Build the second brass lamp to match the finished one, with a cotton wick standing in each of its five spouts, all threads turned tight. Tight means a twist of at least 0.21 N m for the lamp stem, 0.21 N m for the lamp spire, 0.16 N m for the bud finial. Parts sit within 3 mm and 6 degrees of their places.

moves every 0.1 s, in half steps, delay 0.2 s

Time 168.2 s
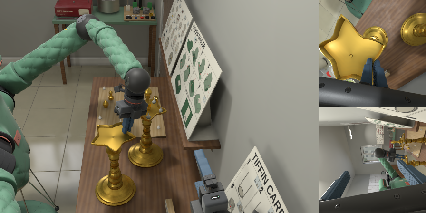C537 R533638377479493598514598510110e432698330 L480696471482598488581521554005e424642587

L498528501
L497518502
L496508500
L496502500
L497498502
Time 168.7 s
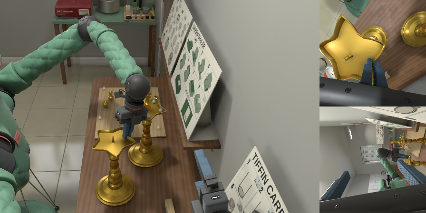C537 R533638377479493598514599510110e432698330 L481703471482598488581522554005e426645588

hold
hold
hold
L496498500500500500513
hold
hold
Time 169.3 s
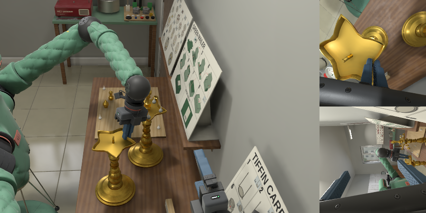C537 R533638377479493598514599510110e432698330 L480704471481598488581522554005e426645588

hold
hold
hold
L493472516e499498498
L484446535e487486513
L468442562502504499500e476484538
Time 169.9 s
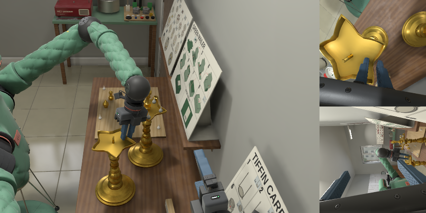C537 R533638377479493598514599510110e432698331 L480704471481598488581522554018e425645589

L452456583504510500500e472490554
L448472595504514500500e472496566
L450488598505516501503e473504568
L455500603508520502500e473510568
L458508608508522502506e473516568
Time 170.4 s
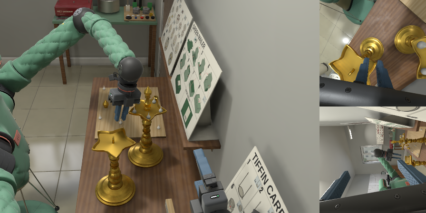C537 R533638377479494598514599510110e432698331 L471693491481598492585520549018e415640607

L465512608509522499500e474518565
L470516612509522499504e472522566
L477518612510524501500e476526561
L488522611512526500504e481530556
L498526609511528498500e483534553
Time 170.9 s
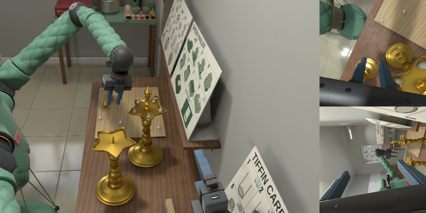C537 R533638377479493598514599510110e432698331 L462696516481598502592517534028e406643624

L506530609511528498504e480534552
L513530609511528495500e482534546
L519532608511530495504e485536544
L524534605511530495500e487538541
L529538602511528495503e488540538
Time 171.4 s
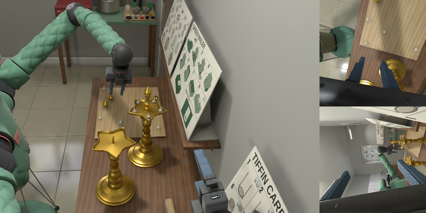C537 R533638377479493598514599510110e432698331 L463704549486598516599513509040e396652644

L534540599510528494500e489540535
L538542596510530494500e489540535
L541544597509530492500e488540533
L542546592509528492504e488540531
L545548590509528492500e492542529
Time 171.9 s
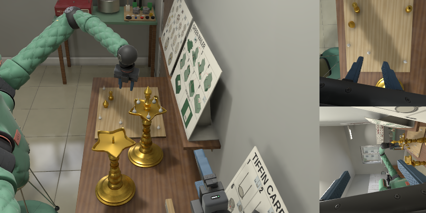C537 R533638377479493598514599510110e432698331 L473716575496596528598509483043e389662656

L547550588508526490500e491542527
L548548586506526491500e491544527
L550550586506526491500e493542523
L551550584506522491500e495540519
L553552583505522492500e499542517
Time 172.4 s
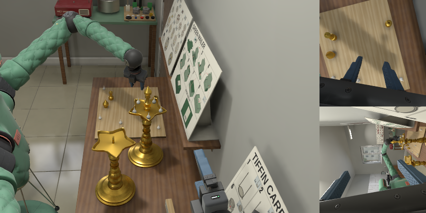C537 R533638377479493598514599510110e432698331 L486729599510594533591505459047e384672665

L555552579503520493500e502542515
L558554579504518491500e505540511
L555556574504516491500
L550558570503514493500
L540550553501510495500
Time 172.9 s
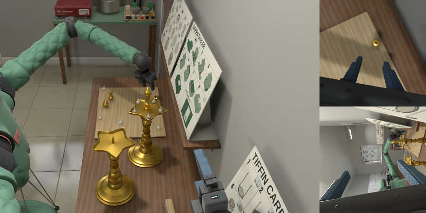C537 R533638377479493598514599510110e432699331 L500744621522591534583502444047e381683670

L525544534
L511524514501502497500
L504506502
hold
hold
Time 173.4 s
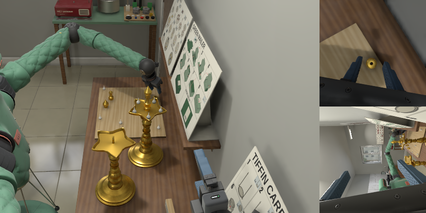C537 R533638377479493598514599510110e432698331 L508755631526591534579500438047e382689671

L498518501
L497538502498500501500e517516494
L497542502
L498534501
L497530499
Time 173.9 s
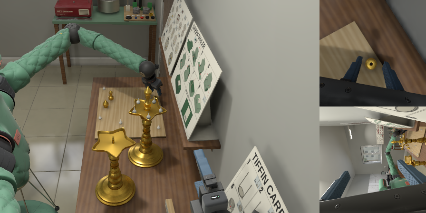C537 R533638377479493598514599510110e432698331 L508761631526591533579500438047e383691671

L498524501
L498514501
hold
hold
L497498499500500500460
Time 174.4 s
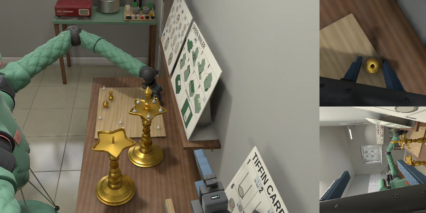C537 R533638377479493598514599510110e432698330 L508767631526591533579500438047e384694671

L498498501500500500460
L498498501500500500460
L498498501499500498463
hold
L497498502500500500500
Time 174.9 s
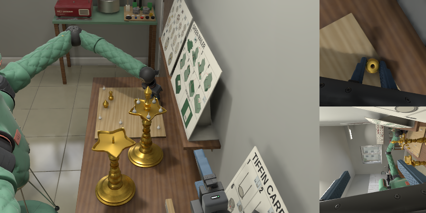C537 R533638377479493598514599510110e432698330 L508768631526591533579500438030e384694671

hold
hold
L494468490
L490438476e508476490
L484416458500504500500e508462486
L477410444500506500500e508458483
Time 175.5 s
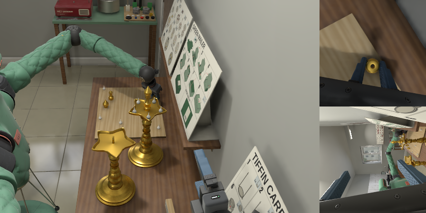C537 R533638377479493598514599510110e432698330 L508762628526591533579500438029e383691671

L474414434500508500500e510460482
L473416430500510500500
L471422429500510500500
L469424425500510500500
L469426423500512500500
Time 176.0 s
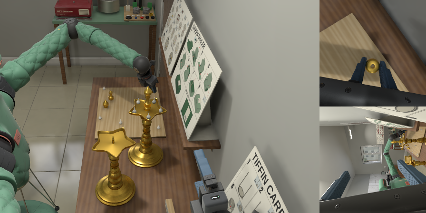C537 R533638377479493598514599510110e432698331 L502742612529591531574500433029e383681669

L468428421498514501500e519464474
L467430419498514501500e518460472
L467432419500514500500e520462471
L466434418500516500500e523466469
L468434417500516500500e524466467
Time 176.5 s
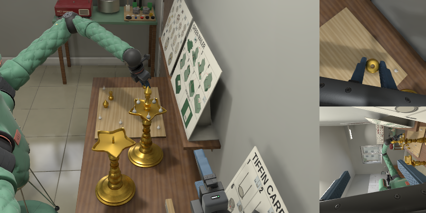C537 R533638377479493598514599510110e432698331 L494723591532591528566500425029e384671664

L467438415498516501500e525466464
L466438413498518501500e528468462
L465440411500518500500e528466462
L464444410500518500500e531466455
L464446407500518500500e532466452
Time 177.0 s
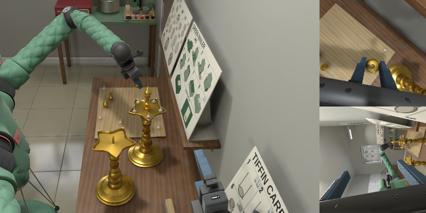C537 R533638377479493598514599510110e432698331 L485705565536591522552500414029e388658654

L466450406500518500500e535470450
L468452405500516500500e538470447
L468456405498516501500e538472444
L470460401498518501500e540472438
L472462397499518498500e542472434
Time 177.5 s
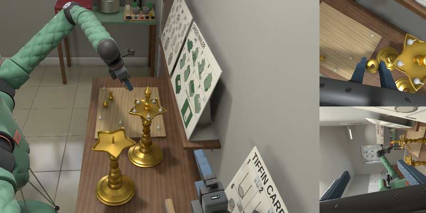C537 R533638377479493598514599510110e432698331 L476692539539591516537501407029e395648642

L476466395499516498500e545474428
L478470394500516500500e547478424
L483476396500514500500e548482421
L485478394500514500500e548482417
L488484392500514500500e549486411
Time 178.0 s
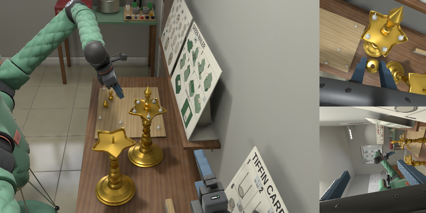C537 R533638377479493598514599510110e432698331 L471685514541591511524501403029e402642628

L492490390497514499500e549490407
L497498392497512499500e548496405
L498504393500510500500e548500403
L501514394500510500500e547506401
L503522402499508498500e544512407
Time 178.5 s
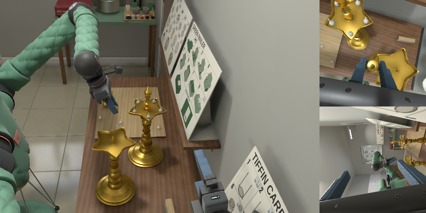C537 R533638377479493598514599510110e432698331 L470683484541591506513500401029e412636606

L503530428499506498500e537518430
L501530455e531520451
L501518483e521516473
L498506497e514512484
Le508508490
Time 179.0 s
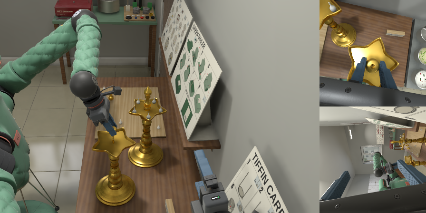C537 R533638377479493598514599510110e432698331 L471690464542591504507501400029e421637587

hold
L498498501
L498508501
L497518502
L497518502
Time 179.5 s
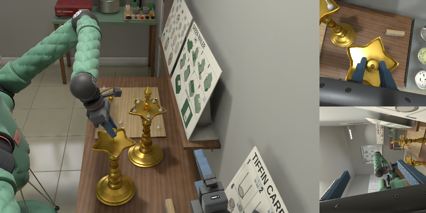C537 R533638377479493598514599510110e432698331 L471691463542591503507500400029e421638586

L497514502
L497508502
hold
hold
hold
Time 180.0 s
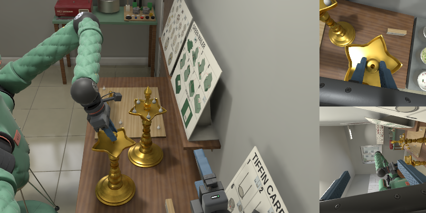C537 R533638377479493598514599510110e432698331 L471696464542591504507501400029e423640586

hold
hold
L496494500
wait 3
L497518502
L497538502e516520492
L497536502e515518491
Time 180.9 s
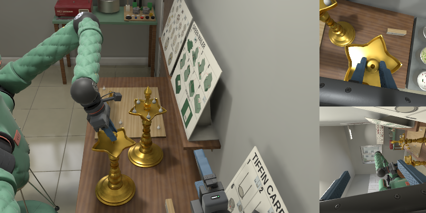C537 R533638377479493598514599510110e432698331 L471696464542591503507500400029e423640586

L497518502
L497504502
L496498500
hold
hold
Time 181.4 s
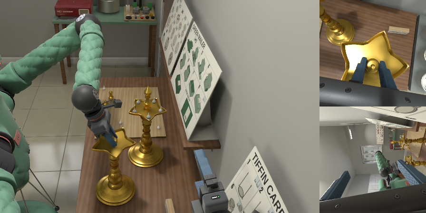C537 R533638377479493598514599510110e432698331 L471703464542591503507500400029e424642586

L498498501500500500516
hold
hold
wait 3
L475482513
L451470530500498500500
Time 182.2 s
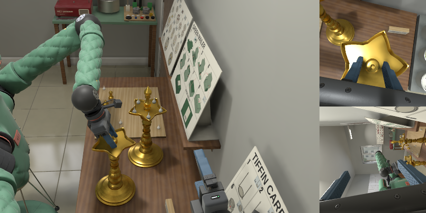C537 R533638377479493598514599510110e432698331 L471703464542591503507500400045e424642586

L444466569499486505500e474486549
L451476605497468511500e468490571
L462488629494452518500e466500582
L469502634492440521500e467508584
L475510632490430522500e466512582
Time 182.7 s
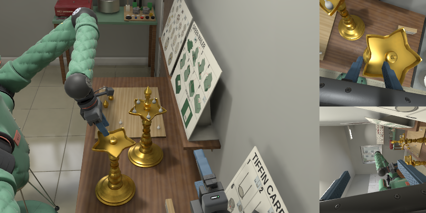C537 R533638377479493598514598510110e432698331 L460697481536593508523499403045e415638603

L478512626489426521500e465514580
L478516617488424519500e461518578
L480518609488422515500e459518574
L483520602487422510500e457516571
L485522598488422507500e453516569
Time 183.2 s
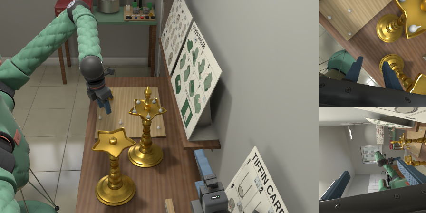C537 R533638377479493598514599510110e432698331 L455700511514598513573499432045e405640623

L486526595490422504500e450514564
L487524590492424502500e449514559
L487524590493424500500e446510554
L486528588496424500500e446510549
L486528588497422499500e447510544
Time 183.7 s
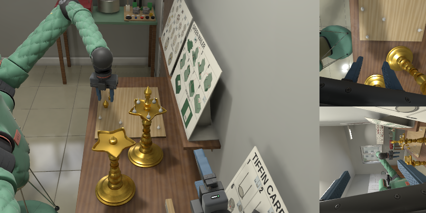C537 R533638377479493598514599510110e432698331 L451707537500600507600500498045e388643643

L488530587499422498500e450510540
L488530587500424500500e452510536
L487532590501424502500e451510535
L487532590502422499500e450512533
L486534593502422499500e451516535
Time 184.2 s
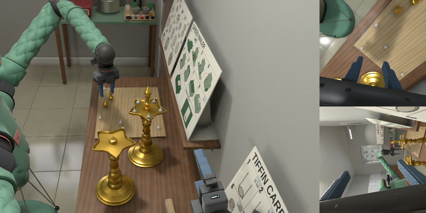C537 R533638377479493598514599510110e432698331 L448717563497600503571500570045e367646659

L486536593500424500500e453520534
L486540595500424500500e452522532
L487544602500422500500e448528534
L487546606501422497500e449542538
L486556612502424496500e449570550
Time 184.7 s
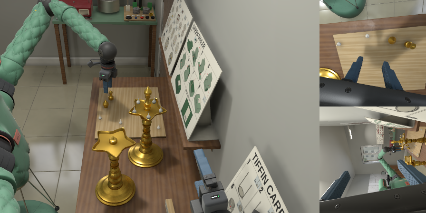C537 R533638377479493598514599510110e432698331 L445728588496600500507500600045e350652670

L486564612502430496500e454594556
L490572607502438496500e459592548
L492574591502450496500e470572532
L495564557502470496500e487556522
L497550530503484498500e503550517
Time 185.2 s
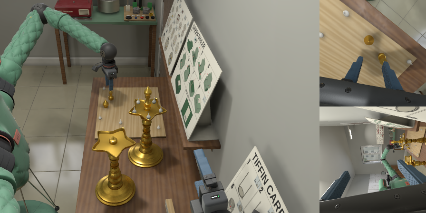C537 R533638377479494598514599510110e432698331 L443745617499600499445500583045e335673683

L498526513502494499500e508530509
L499506505e508510502
Le509500499
hold
hold
